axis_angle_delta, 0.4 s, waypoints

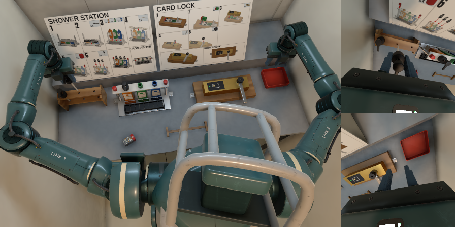R 581 -357 191, 1 0 -100, 0 -100 0, 34. L 469 518 244, 2 0 -100, 15 -99 1, 31. Base. Camera 8 100 1089, 35 0 -94, 0 -100 0

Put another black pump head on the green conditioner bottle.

right position: 0.0 0.0 0.0
left position: 0.6 -6.1 6.9; rotation: 0.01 0.74 0.67 0.7; gripper: 1.5
base: 0.0 0.0 0.0
